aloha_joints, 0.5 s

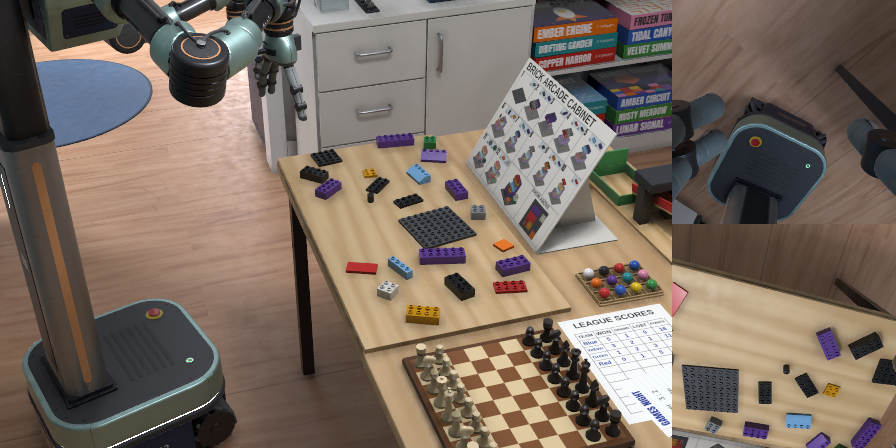R joints -4 73 133 75 -99 -49, 350 -360 326, 0 0 -100, 0 100 0, 126, tips 0 -75 146, 12 74 147, -12 74 147. L joints 23 -3 81 -3 -104 117, 538 213 148, 0 0 -100, 45 -90 0, 71, tips 0 46 146, 12 -42 147, -12 -42 147. Torso joints 767. Base. Camera -446 -1861 1107, 44 72 -54, 84 -54 -3
[0.401, -0.060, 1.421, -0.057, -1.821, 2.041, 0.56, 0.000, 0.046, 0.146, 0.012, -0.042, 0.147, -0.012, -0.042, 0.147, -0.065, 1.278, 2.322, 1.311, -1.720, -0.849, 1.00, 0.000, -0.075, 0.146, 0.012, 0.074, 0.147, -0.012, 0.074, 0.147, 0.767, 0.000, 0.000, 0.000]

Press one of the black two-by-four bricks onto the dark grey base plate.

[0.400, -0.059, 1.428, -0.056, -1.826, 2.040, 0.58, 0.000, 0.045, 0.146, 0.012, -0.045, 0.147, -0.012, -0.045, 0.147, -0.065, 1.277, 2.321, 1.311, -1.721, -0.850, 1.00, 0.000, -0.075, 0.146, 0.012, 0.074, 0.147, -0.012, 0.074, 0.147, 0.767, 0.000, 0.000, 0.000]
